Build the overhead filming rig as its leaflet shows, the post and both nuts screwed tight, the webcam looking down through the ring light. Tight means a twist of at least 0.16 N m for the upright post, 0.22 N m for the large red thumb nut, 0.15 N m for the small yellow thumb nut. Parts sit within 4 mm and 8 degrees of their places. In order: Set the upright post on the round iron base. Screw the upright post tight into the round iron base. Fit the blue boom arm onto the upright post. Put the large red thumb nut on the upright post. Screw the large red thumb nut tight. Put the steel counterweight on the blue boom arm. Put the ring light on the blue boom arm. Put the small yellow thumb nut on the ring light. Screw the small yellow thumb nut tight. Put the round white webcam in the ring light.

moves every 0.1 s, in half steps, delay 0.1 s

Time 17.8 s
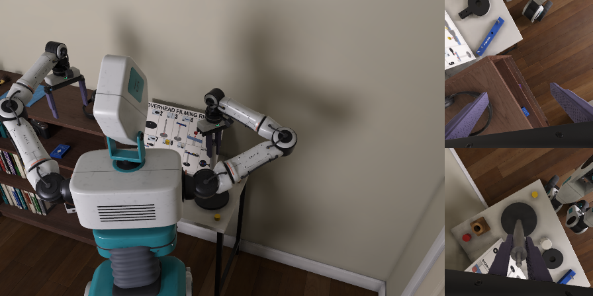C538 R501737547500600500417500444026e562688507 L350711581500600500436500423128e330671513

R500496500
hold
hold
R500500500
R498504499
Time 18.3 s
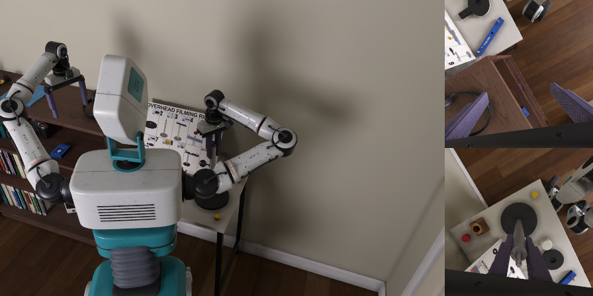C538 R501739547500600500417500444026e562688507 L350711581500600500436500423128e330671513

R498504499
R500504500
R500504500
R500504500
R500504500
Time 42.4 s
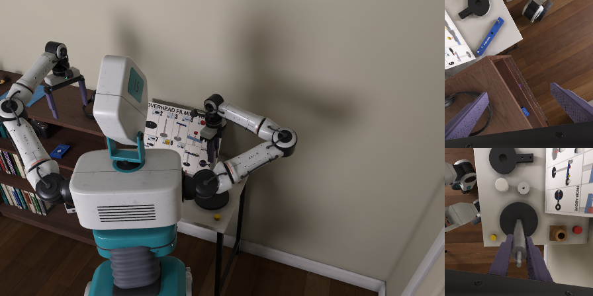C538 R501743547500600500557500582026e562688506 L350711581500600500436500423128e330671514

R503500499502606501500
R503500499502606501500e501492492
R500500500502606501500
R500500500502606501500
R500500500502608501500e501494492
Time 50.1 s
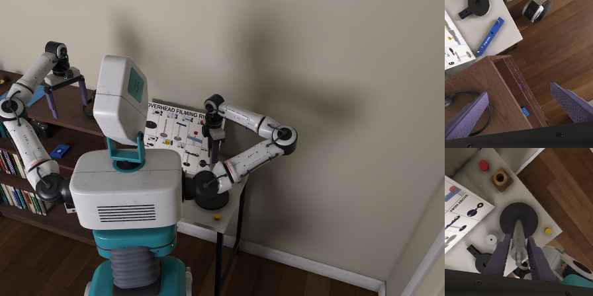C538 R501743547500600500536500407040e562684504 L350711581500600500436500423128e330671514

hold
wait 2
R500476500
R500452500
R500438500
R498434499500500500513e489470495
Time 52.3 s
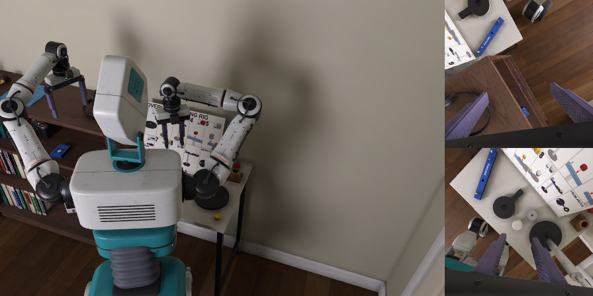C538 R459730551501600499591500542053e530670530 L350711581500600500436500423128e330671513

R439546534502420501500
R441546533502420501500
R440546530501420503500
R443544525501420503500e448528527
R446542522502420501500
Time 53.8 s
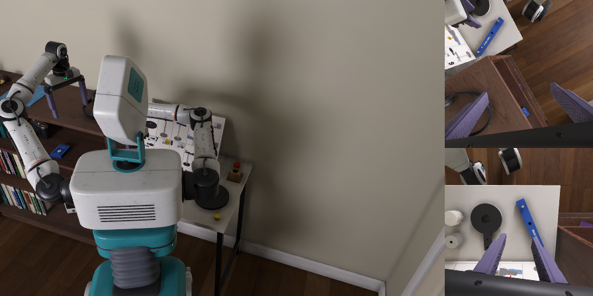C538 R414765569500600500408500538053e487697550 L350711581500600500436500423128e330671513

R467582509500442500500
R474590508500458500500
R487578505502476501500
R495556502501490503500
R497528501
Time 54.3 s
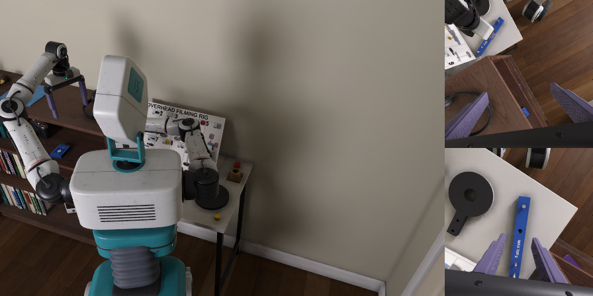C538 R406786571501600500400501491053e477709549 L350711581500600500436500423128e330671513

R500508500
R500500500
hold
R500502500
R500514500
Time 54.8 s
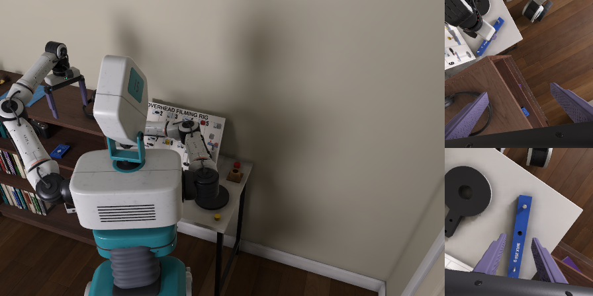C538 R406790571500600500400500491053e477712549 L350711581500600500436500423128e330671513

R498528499
R498532499
R500528500
R500524500
R500520500
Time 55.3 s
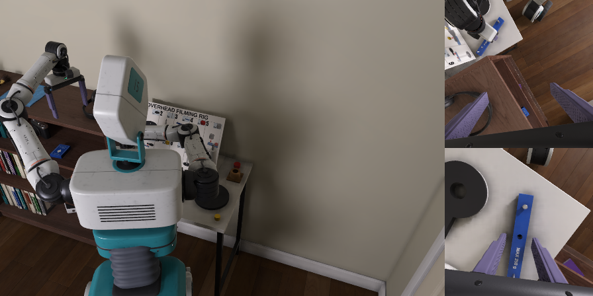C538 R406797571500600500400500491053e476715549 L350711581500600500436500423128e330671514

R500512500
hold
hold
R500500500500500500460
R500500500500500500460
R500500500500500500460
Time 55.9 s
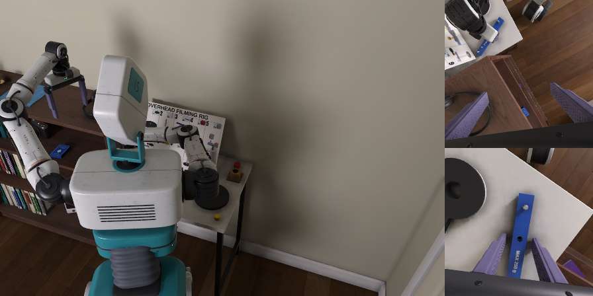C538 R406799571500600500400500491053e476717548 L350711581500600500436500423128e330671513

R500500500500500500462
hold
hold
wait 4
R500476500
R500450500
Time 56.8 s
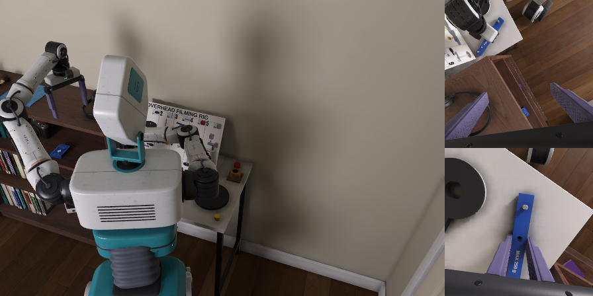C538 R406799571500600500400500491028e476717548 L350711581500600500436500423128e330671514

R502424501502502501500
R505408498500504500500e512442503
R514398498500510500500
R524394495500516500500
R538398493500524500500
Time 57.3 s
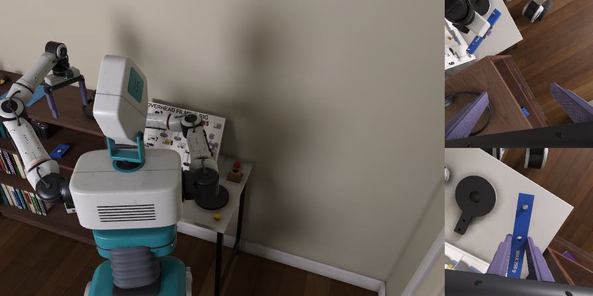C538 R408778571499600500400499495028e480704549 L350711581500600500436500423128e330671514

R550404492498532499500
R562414489498540499500
R573424485498546499500
R580434483500548500500
R585440481500550500500
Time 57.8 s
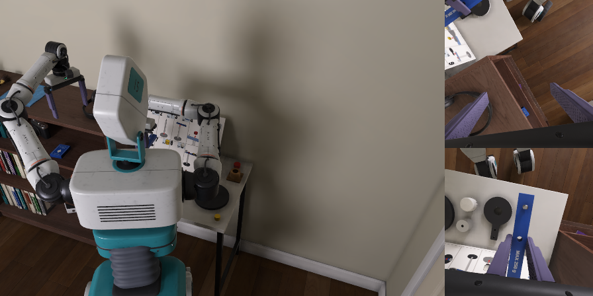C538 R425752568499600500405499532028e495690549 L350711581500600500436500423128e330671514

R587440478498550499500
R588440476498548499500
R583434476499544497500
R578428478499542497500e562462464
R577426480498544499500e559464461
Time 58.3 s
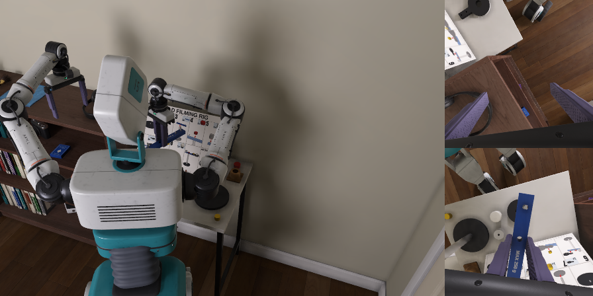C538 R448734562500600501429499570028e518682543 L350711581500600500436500423128e330671514

R580430479498544499500e561472457
R582438478498546499500e563476454
R585450477498550499500e563470443
R585462477499552497500e564478441
R585474477501552498500e561494447
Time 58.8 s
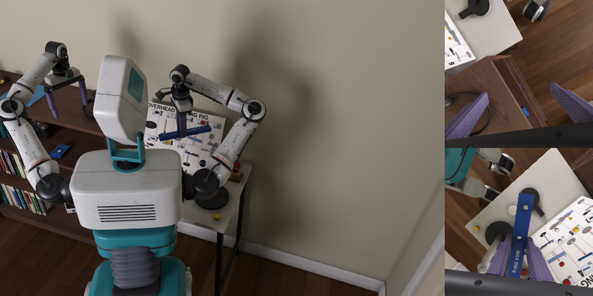C538 R468719556499600500462500592028e535673529 L350711581500600500436500423128e330671514

R582482478500550500500e560508450
R582488478498550499500e555514450
R582494478498550499500
R581500477499550497500
R568506480499542497500
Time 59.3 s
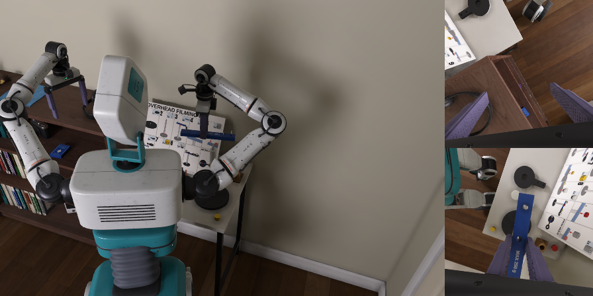C538 R493715549499600500515500599028e552676515 L350711581500600500436500423128e330671514

R550514485500530500500
R527522493500516500500
R510526498499506497500
R500516500
R500504500500500500500
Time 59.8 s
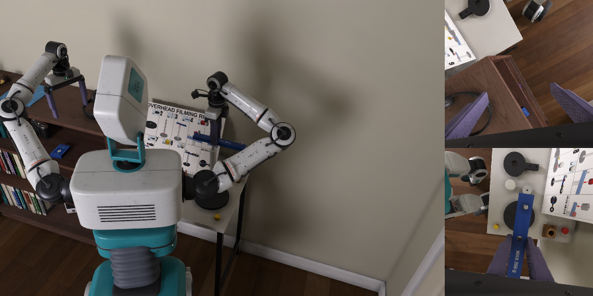C538 R503720546500600500534500594028e560683508 L350711581500600500436500423128e330671513

hold
R500498500
hold
R497502501
R498504499
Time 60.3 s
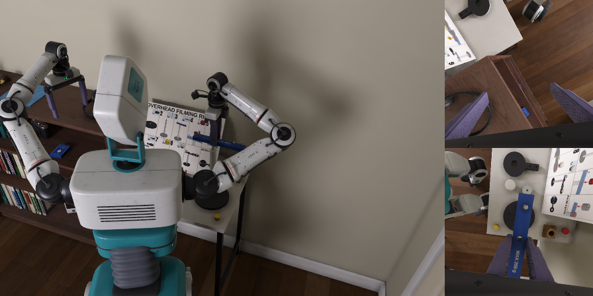C538 R503720546500600500534500594028e560683508 L350711581500600500436500423128e330671513

R500506500
R500504500
R500504500
R500504500
R500506500
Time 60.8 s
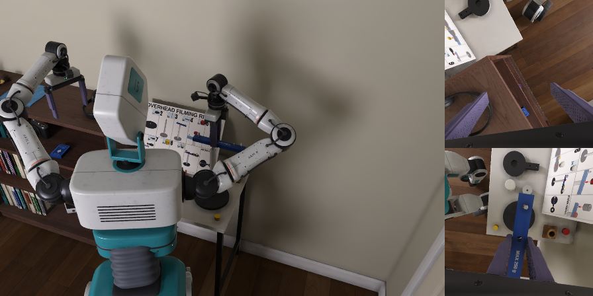C538 R503722546500600500534500594028e560684508 L350711581500600500436500423128e330671514

R498508499
hold
hold
hold
R500506500
R500514500
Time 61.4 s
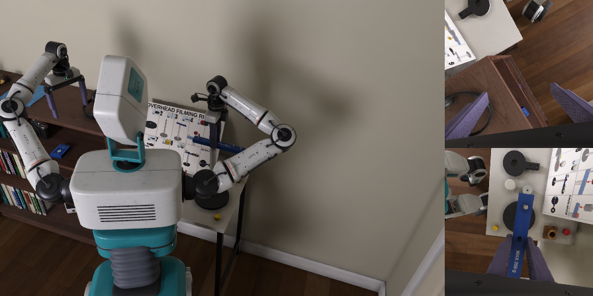C538 R502724546500600500534500594028e560684508 L350711581500600500436500423128e330671514

R501516498
R501516498
R500518500
R500514500
R500506500
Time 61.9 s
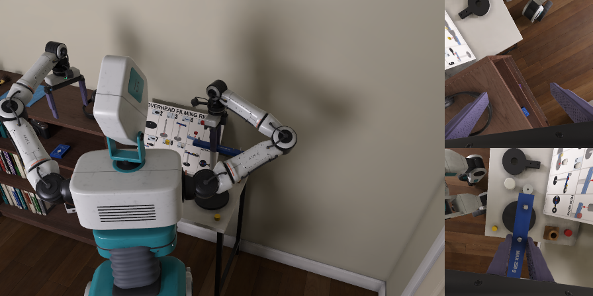C538 R503729546500600500534500594028e562687507 L350711581500600500436500423128e330671514

hold
R500500500
hold
R500502500500500500515
hold
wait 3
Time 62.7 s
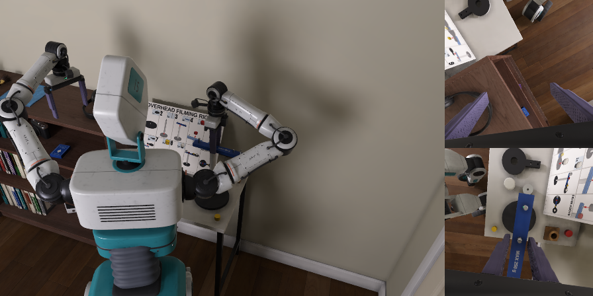C538 R503730546500600500534500594044e562687507 L350711581500600500436500423128e330671513

hold
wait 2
R500478500e496486498
R499460502500500500515e491476500
R495456511501500503500
R488462526502500505500
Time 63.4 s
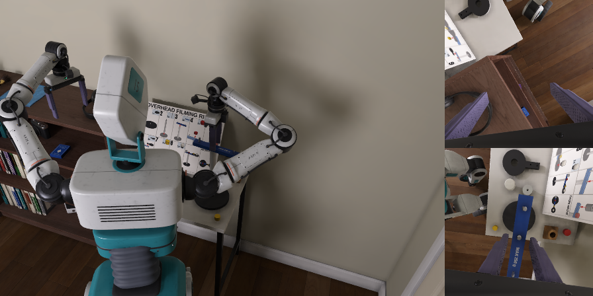C538 R502724547500600500534500594043e561685507 L350711581500600500436500423128e330671514

R481462553501500507500
R472462577503500508500
R467468593504500506500
R468472600504502506500e447470549
R471478603504504506500e445476548
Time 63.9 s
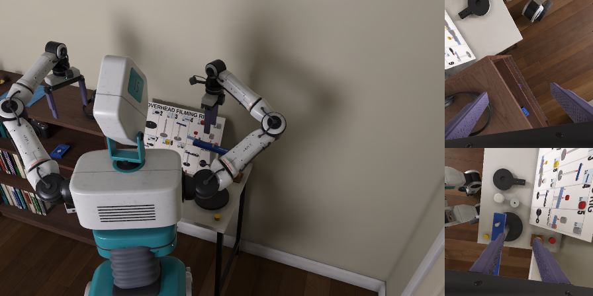C538 R496714565493600502534501594058e552678516 L350711581500600500436500423128e330671513

R473486604506504507500e444484547
R480496603506508507500e448492542
R488506595506514507500
R500516577506516507500
R512526556506518507500
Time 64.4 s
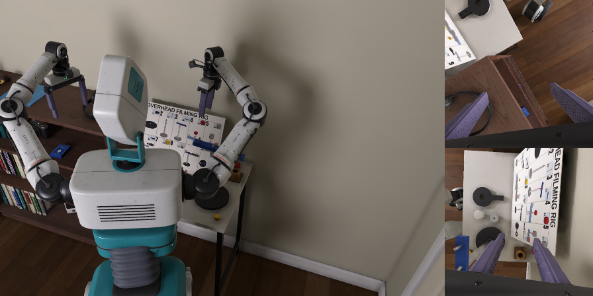C538 R490712592487599505542501591058e537674529 L350711581500600500436500423128e330671513

R528540535506524505500
R540552518506528505500
R552564502506532507500
R561572486506536507500
R566576475506536507500
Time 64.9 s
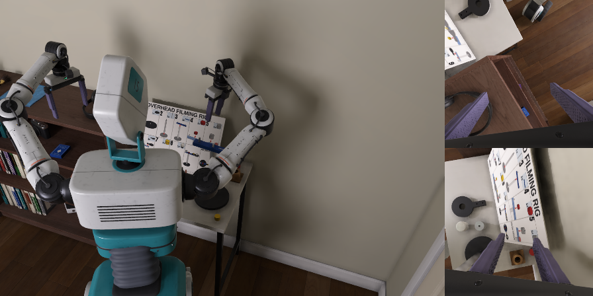C538 R501726598483598514564500577058e544681527 L350711581500600500436500423128e330671513

R564576470506532505500
R561578466506532505500
R560578465505532504500
R554578472505528504500
R546580481505524504500
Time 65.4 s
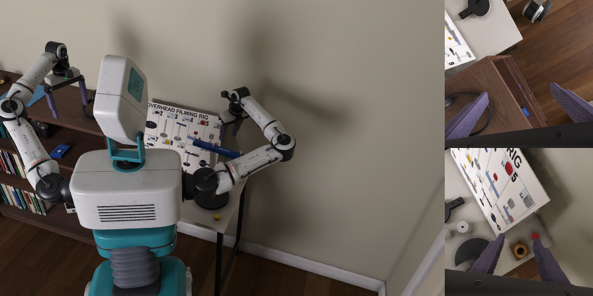C538 R518748589485596525585500553058e563695509 L350711581500600500436500423128e330671514

R534580498504518502500e516522470
R524578515502510501500
R519580535500504500500
R522586547
R524588553500498500500
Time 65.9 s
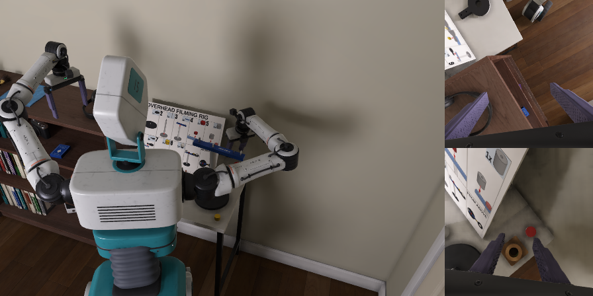C538 R526771593486595528590500543058e566702504 L350711581500600500436500423128e330671513

R523584550
R518570537
R512550523503498499500
R505526509
hold
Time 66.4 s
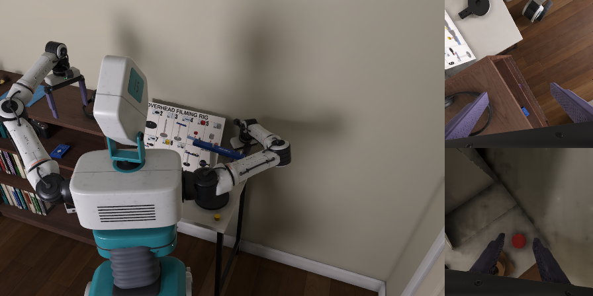C538 R531789603486595528590501544058e561706514 L350711581500600500436500423128e330671513

hold
R501498503
hold
hold
R498514499
